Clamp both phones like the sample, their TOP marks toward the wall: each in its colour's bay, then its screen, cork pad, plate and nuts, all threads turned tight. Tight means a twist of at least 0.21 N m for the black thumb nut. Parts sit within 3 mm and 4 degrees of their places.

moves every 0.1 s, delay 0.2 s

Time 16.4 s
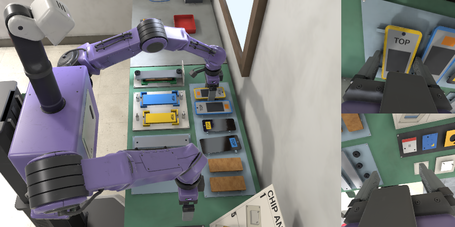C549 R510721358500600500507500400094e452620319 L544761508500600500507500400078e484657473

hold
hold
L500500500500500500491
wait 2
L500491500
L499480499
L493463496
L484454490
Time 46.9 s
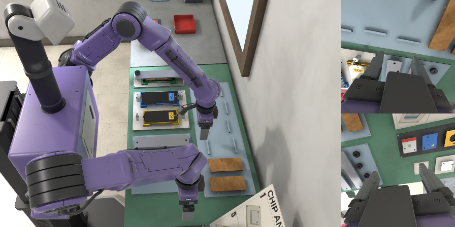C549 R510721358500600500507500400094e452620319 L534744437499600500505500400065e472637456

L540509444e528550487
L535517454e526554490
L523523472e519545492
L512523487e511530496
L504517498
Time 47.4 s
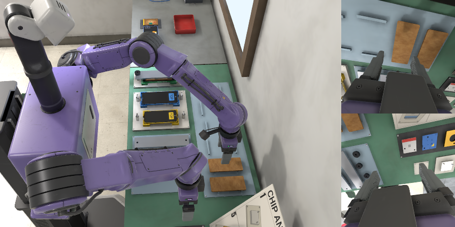C549 R510721358500600500507500400094e452620319 L550749414499600500505500400065e483657450

hold
hold
hold
hold
L500508500e503506502
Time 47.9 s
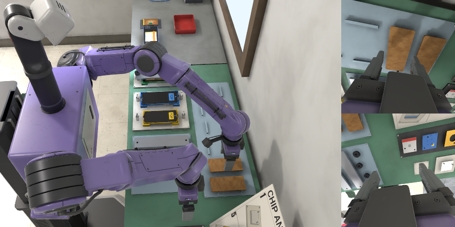C549 R510721358500600500507500400094e452620319 L551753414500600500505500400065e484661449

L500516500e504511504
L500521500e506515504
L501518500
L500512500
hold
hold
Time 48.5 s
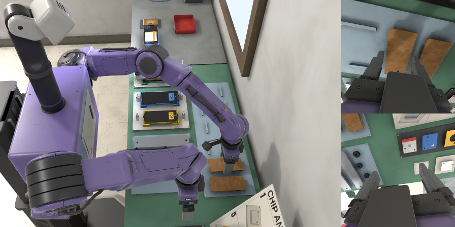C549 R510721358500600500507500400094e452620319 L551759414500600500505500400065e486666450

L500500500500500499487
hold
hold
hold
hold
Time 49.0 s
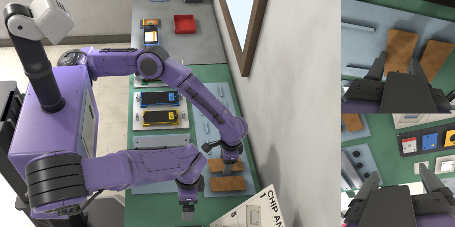C549 R510721358500600500507500400094e452620319 L551760414500600499505499400056e486666450

L500500500500500500495
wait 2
L500491500
L499480501
L496464506
L490455514
L477461531
L465475548
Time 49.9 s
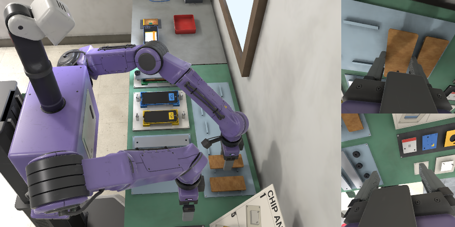C549 R510721358500600500507500400094e452620319 L550751415501600499505499400056e484657452

L457490560e477454544
L454497563e475461545
L453500564e474467544
L453500564501500501500e471471542
L453500564
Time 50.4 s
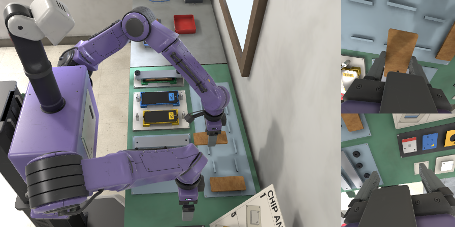C549 R510721358500600500507500400094e452620319 L533744439501600499505499400056e473638470

L453500563
L453500563
L453500564
L453500564
L453500564e459490538
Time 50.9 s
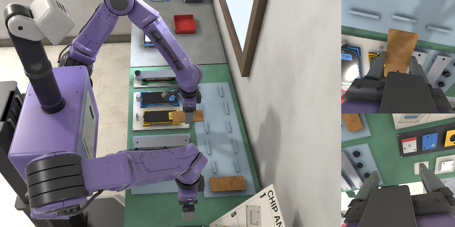C549 R510721358500600500507500400094e452620319 L513744466501600500505499400056e458628487

L453501563e457493537
L454503562e457497534
L460512555e468502527
L467521545e484506520
L479527528e503509512
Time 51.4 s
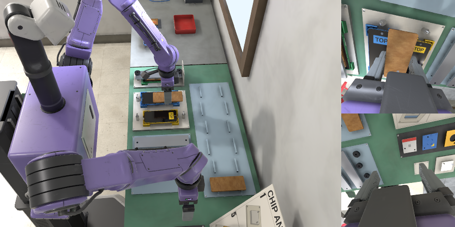C549 R510721358500600500507500400094e452620319 L493745492501600499505499400056e440625502

L490526514
L497518504
hold
hold
hold
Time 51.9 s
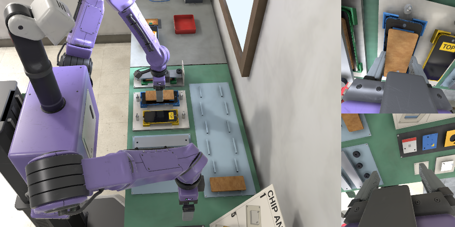C549 R510721358500600500507500400094e452620319 L488754499500600500505500400056e443628505

hold
L500503500
L500505500
L500506500
L500505500
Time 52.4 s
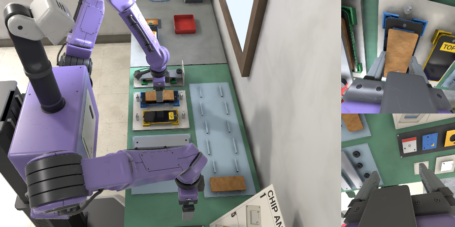C549 R510721358500600500507500400094e452620319 L487755499500600500505500400056e443629505

hold
L500502500
hold
hold
hold
R505503505500500500471 L500500500500500500510
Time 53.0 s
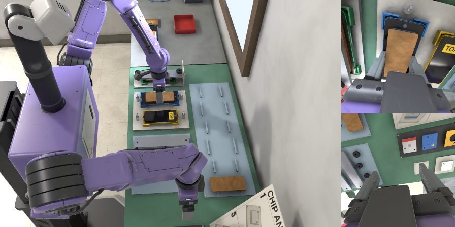C549 R510721358500600500507500400094e452620319 L487756499500600500505500400056e445629505

R512507511 L500498500500500500508
R523513520 L500491500
R533519528 L500481500
R539522533 L500467500
R540523535 L500456500e465481490
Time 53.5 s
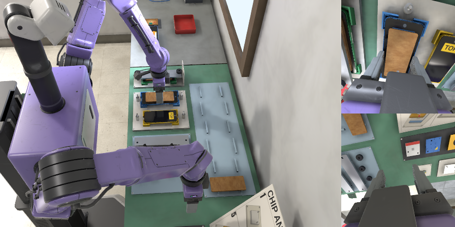C549 R517725364500600500507500400065e460621324 L487754499500600500505500400064e442628505

R540523535 L501451506500500501500e477470459
R539523535 L504451516e494467433
R541523535500501499500 L510454527e506473429
R544526537 L518463542500500499500e510489464
R546529540 L522475557e512504502
